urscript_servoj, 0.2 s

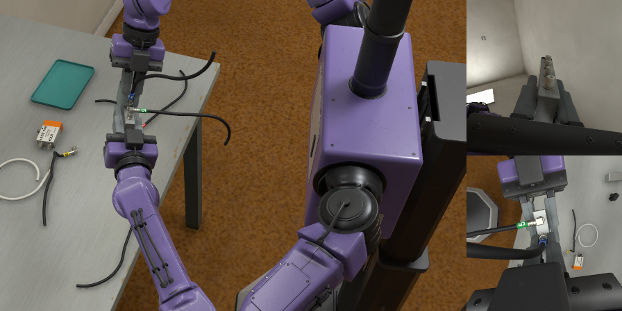R joints 140 25 57 98 -22 -67 -38, 497 -4 1151, 15 37 -92, 92 28 27, 11. L joints 73 57 96 116 5 -15 -114, 507 3 1109, 31 -95 0, 92 30 26, 24. Torso joints 764. Camera 231 833 2049, 4 -63 -78, -99 -11 4
servoj([2.4420, 0.4294, 1.0008, 1.7018, -0.3908, -1.1692, -0.6606]) # right
rq_move(226) # right
servoj([1.2812, 0.9924, 1.6836, 2.0292, 0.0812, -0.2680, -1.9862]) # left
rq_move(190) # left
set_torso([0.764])

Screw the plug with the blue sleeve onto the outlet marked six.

servoj([2.6148, 0.3912, 0.8554, 1.8396, -0.4369, -0.9164, -0.2394]) # right
rq_move(255) # right
servoj([1.2703, 0.9955, 1.6924, 2.0339, 0.0835, -0.2634, -1.9926]) # left
rq_move(254) # left
set_torso([0.765])
